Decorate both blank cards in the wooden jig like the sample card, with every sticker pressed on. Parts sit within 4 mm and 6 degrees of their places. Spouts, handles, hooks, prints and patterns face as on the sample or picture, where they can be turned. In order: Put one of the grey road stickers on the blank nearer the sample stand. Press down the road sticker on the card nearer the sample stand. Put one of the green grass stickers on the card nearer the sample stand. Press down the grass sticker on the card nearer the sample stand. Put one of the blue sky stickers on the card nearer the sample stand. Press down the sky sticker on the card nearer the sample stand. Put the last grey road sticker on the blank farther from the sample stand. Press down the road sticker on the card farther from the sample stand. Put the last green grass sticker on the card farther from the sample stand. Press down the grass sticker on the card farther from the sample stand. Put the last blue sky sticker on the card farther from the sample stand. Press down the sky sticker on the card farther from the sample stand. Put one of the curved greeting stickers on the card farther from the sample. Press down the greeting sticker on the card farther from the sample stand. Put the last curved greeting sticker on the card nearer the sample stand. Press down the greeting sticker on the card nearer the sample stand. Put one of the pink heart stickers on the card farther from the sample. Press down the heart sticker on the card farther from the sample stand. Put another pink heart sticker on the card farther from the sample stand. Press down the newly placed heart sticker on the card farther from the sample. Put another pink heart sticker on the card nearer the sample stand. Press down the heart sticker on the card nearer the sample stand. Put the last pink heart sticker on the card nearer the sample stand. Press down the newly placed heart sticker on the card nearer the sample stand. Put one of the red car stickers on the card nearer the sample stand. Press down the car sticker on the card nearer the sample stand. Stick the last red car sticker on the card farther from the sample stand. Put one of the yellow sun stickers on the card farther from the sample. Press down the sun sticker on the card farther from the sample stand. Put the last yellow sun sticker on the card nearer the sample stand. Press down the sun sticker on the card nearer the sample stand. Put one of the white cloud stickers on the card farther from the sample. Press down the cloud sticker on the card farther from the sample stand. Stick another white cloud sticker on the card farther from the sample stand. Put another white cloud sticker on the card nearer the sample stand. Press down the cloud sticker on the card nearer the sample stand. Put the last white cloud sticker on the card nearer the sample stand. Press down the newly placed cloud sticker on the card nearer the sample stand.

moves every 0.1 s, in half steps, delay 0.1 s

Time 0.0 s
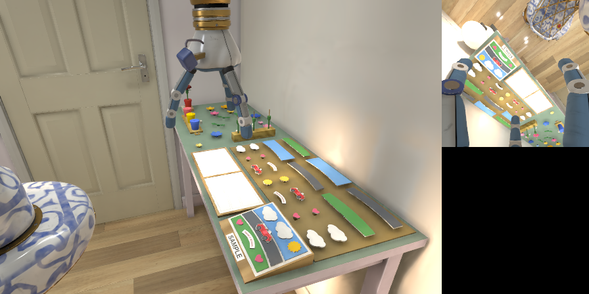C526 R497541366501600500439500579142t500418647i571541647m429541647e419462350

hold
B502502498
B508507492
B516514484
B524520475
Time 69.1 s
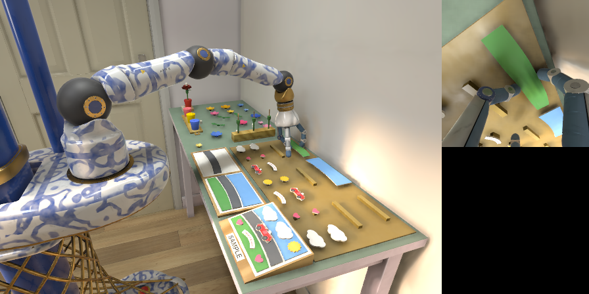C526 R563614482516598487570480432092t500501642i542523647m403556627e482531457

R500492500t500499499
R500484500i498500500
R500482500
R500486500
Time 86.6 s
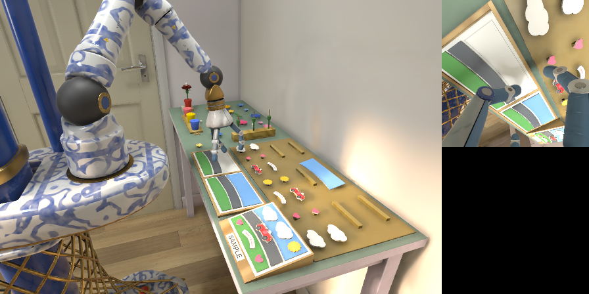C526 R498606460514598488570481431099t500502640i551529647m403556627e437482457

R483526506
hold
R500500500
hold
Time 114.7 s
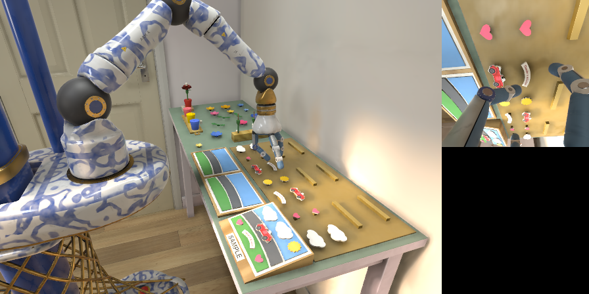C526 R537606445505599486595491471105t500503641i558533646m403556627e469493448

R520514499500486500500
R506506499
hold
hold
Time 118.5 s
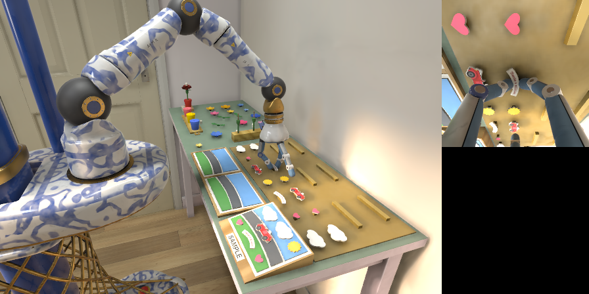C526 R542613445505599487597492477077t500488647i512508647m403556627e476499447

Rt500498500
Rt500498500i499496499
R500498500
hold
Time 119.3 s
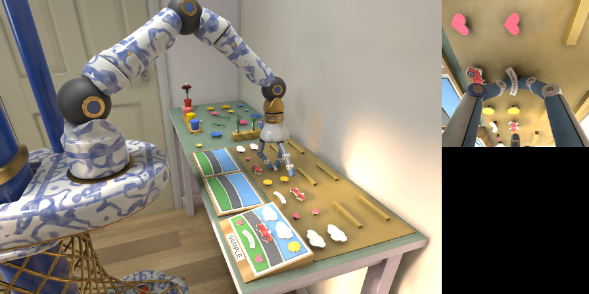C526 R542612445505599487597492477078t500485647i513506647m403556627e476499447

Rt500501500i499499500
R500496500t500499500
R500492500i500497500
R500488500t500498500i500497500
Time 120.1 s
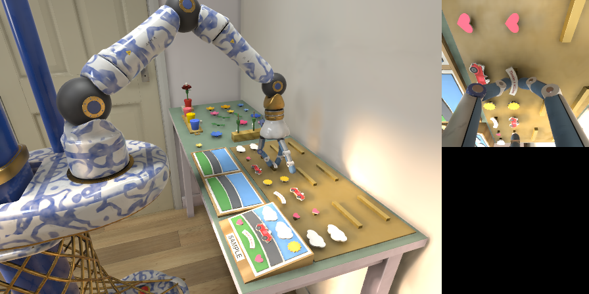C526 R542610445505599487597492477078t500484647i512506647m403556627e475497446

Ri499501499
R498498500i500501500
R488486502t500502499
R473474506i500499500
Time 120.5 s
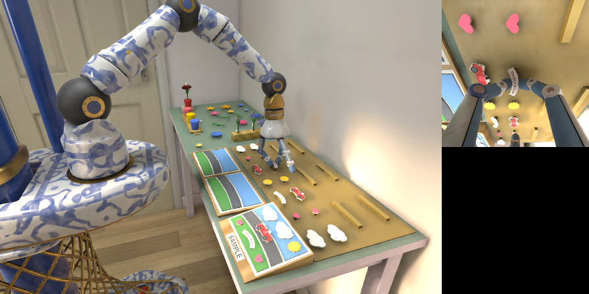C526 R542609445505599487597492477078t500486647i512508647m403556627e475497446

R446476512
R419484516i499498499
R402492520
R398496519e437464515
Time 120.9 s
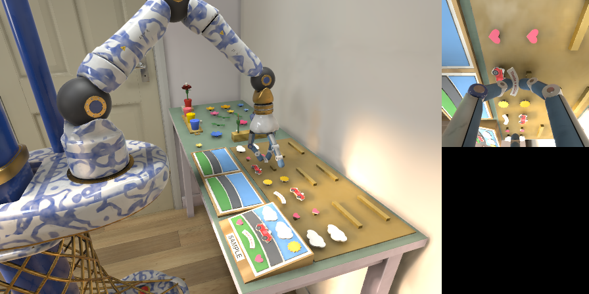C526 R531605447506599487597491477077t500486647i512508647m403556627e467490447

R398500519
R398500521
R400498520
R400498520
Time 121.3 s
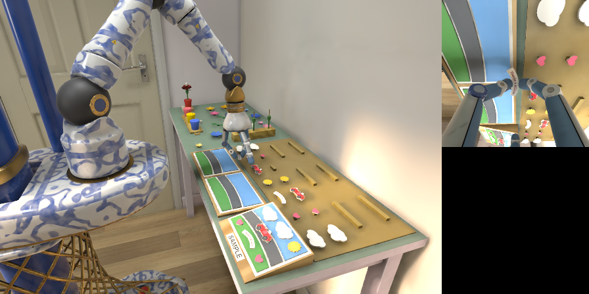C526 R510605451506599487597491477077t500486647i512508647m403556627e453482449

R400502520
R406506519498500502500
R429516514
R456522510
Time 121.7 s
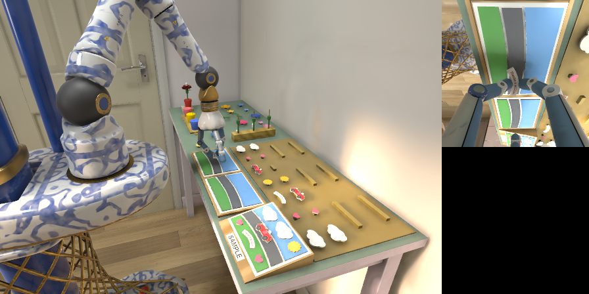C526 R489605455506599487597491477077t500486647i512508647m403556627e441477450

R479516505
hold
hold
hold
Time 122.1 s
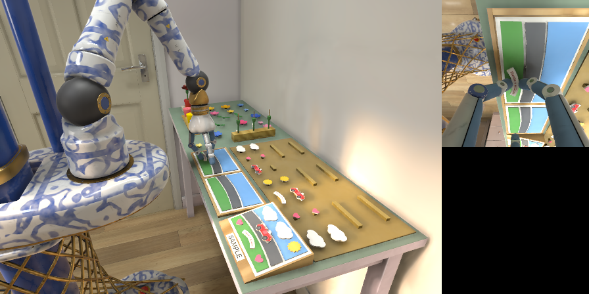C526 R483609457505599486597492478077t500486647i512508647m403556627e439478451

R502508500502502502500
R502516498502504502500
R502516498
R500510500
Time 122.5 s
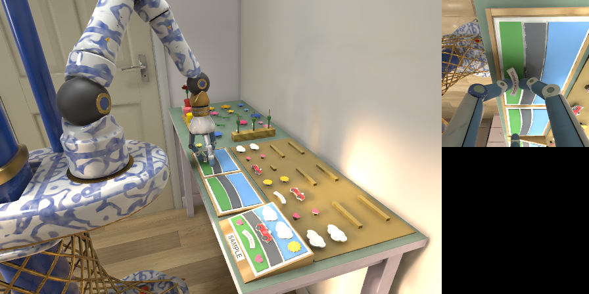C526 R483610457504599487597493476077t500486647i512508647m403556627e440479452

hold
hold
hold
Rt500499500i501500500
hold
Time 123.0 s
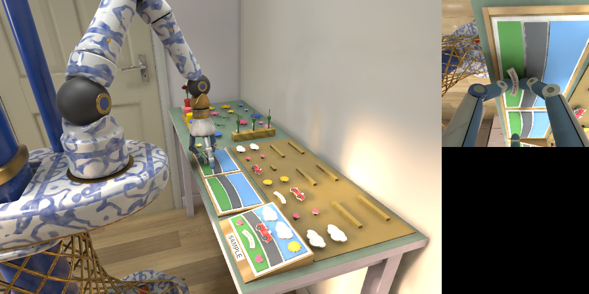C526 R483612457504599487597493476077t500486647i512508647m403556627e441480453

hold
Rt500499500i501501500
hold
hold
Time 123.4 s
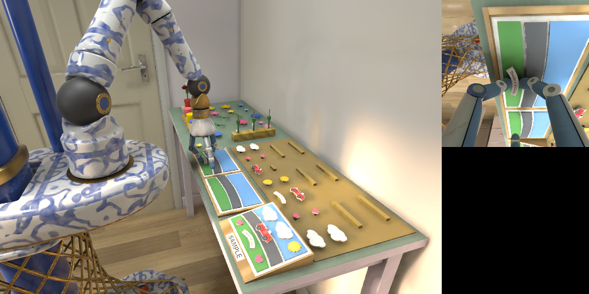C526 R483612457504599487597493476079t500485647i513508647m403556627e441480452

Rt500499500i501500500
hold
hold
R498490498497500510500t500497500i502501500
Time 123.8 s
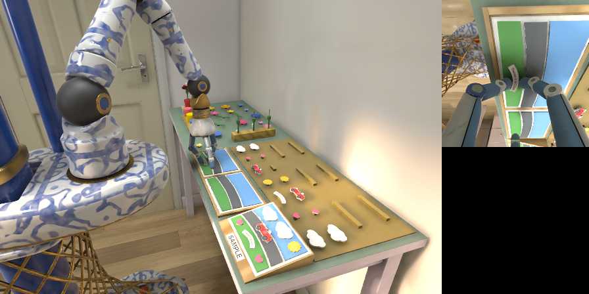C526 R483612457504599487597493476080t500484647i514508647m403556627e441480452

R494482497495500519500
R492488497494500527500i502501500
R488502496492500529500
R492514497493500521500
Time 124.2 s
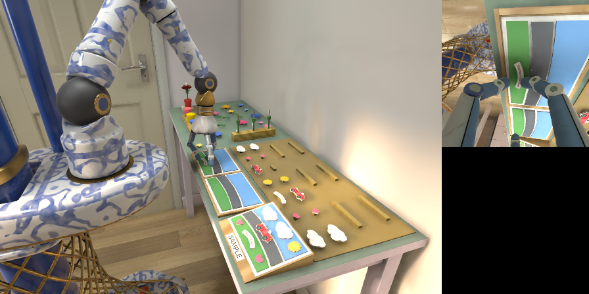C526 R482609456490598483597506476083t500481647i516509647m403556627e444480452

R496520499
R500514500
Ri504502502
Ri509505504
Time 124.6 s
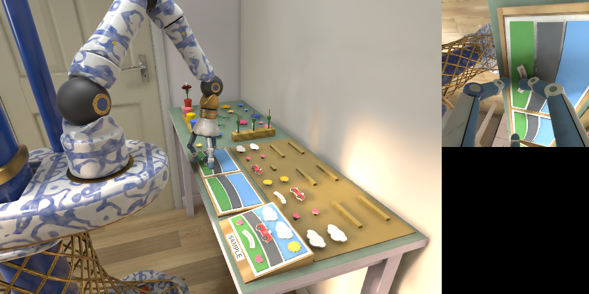C526 R481612456484597481596512476081t500481647i512507644m403556627e448483454

Ri513507506
Ri515508506
Ri517509506
R500498498i519510506
R503482496500500498500i519511506
R516470486501500496500i518511505
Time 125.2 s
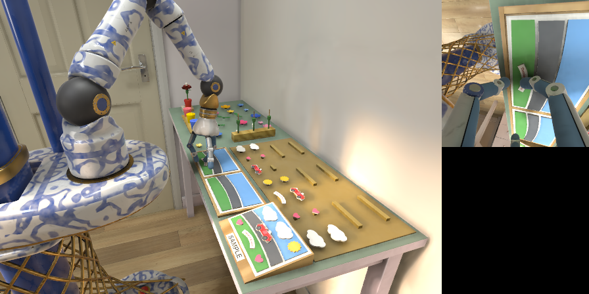C526 R481611455484597481596512476085t500481647i518509646m403556627e448483453

R542470464501500494500i511508503
R563478443501500494500i493497499
R575488432501498494500i487493497e534498477
R575496428501498492500i487492497e539504480
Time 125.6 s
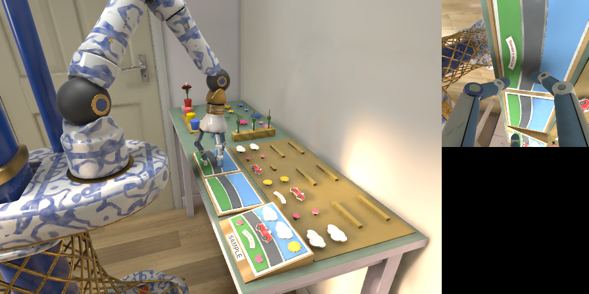C526 R490606447487598482597508476093t500481647i528517650m403556627e450479448

R577500428501500492500i492495497e544506478
R577500428501500492500e546508474
R577500428501498492500i498498499e547510472
R575500428501498492500e545510470
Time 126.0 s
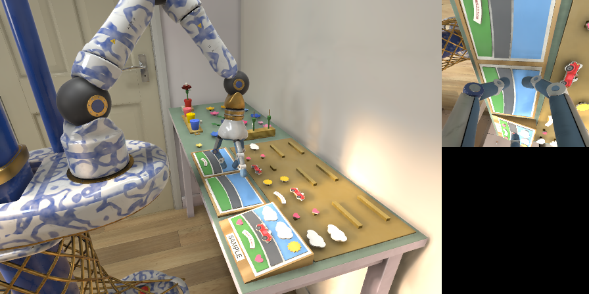C526 R507605432492598483597504477085t500481647i518510647m403556627e459481443

R577500428501500492500e547512469
R577500428501500492500e547514467
R577500430501498492500e546514464
R577502430501498490500e546518462
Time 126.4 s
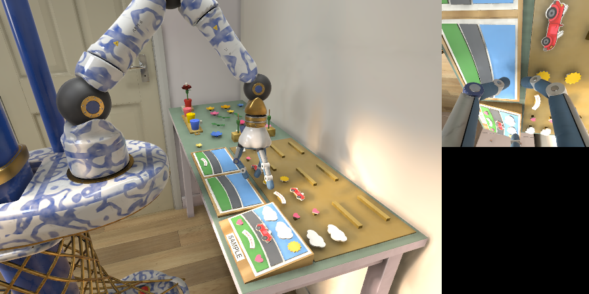C526 R523605417497599484597499477084t500481647i517509647m403556627e469483436

R575504432501500490500e546522462
R564510439501500492500e542522464
R545522456501498492500e534522473
R526526476501498492500
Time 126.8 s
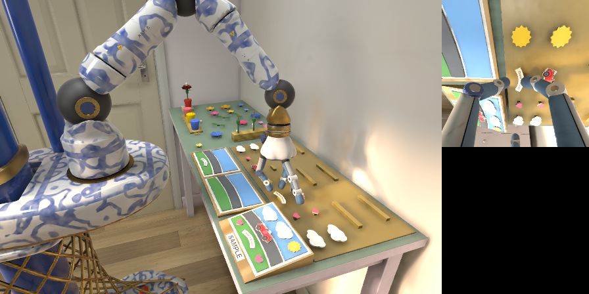C526 R538607404502599486597494478084t500481647i517509647m403556627e479488428

hold
R502504498
hold
hold
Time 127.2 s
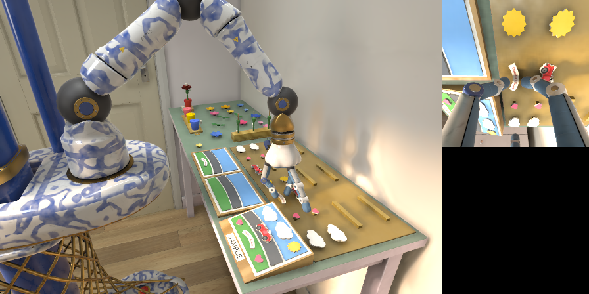C526 R540610402505599486597492478084t500481647i517509647m403556627e482490426

R502506500502500500500
R502512502
R502514500
R500510500
R500506500
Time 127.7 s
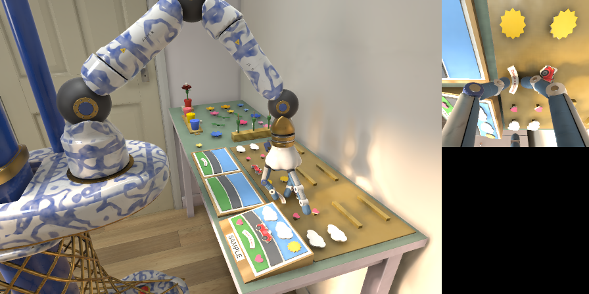C526 R540612402505599487597492478084t500481647i517509647m403556627e483491426

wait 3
Rt500502500i498499500
hold
Rt500502500
Rt500503500i498499500
Rt500503500i498499500
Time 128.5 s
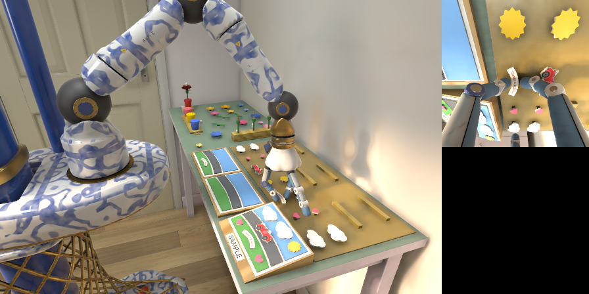C526 R540613402505599487597492478081t500484647i515508647m403556627e484492426

Rt500503500
Ri498499500
Rt500503499i498499500
Rt500504499
hold
Rt500504499i498499500
